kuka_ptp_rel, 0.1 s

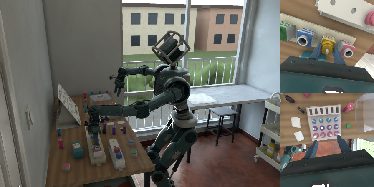R joints 73 69 -67 118 -105 90 26, 444 -317 200, 26 -4 -96, 33 -94 13, 62. L joints 80 39 -87 62 85 -83 -141, 579 308 97, 0 -1 -100, -27 96 -1, 38. Torso joints 373. Base. Camera 431 1626 853, -9 -94 -32, -100 10 1

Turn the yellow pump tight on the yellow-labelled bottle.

L: PTP_REL {A1 0.05, A2 -0.02, A3 0.01, A4 0.02, A5 -0.01, A6 -0.05, A7 0.00}
L: GRIP(48.0)
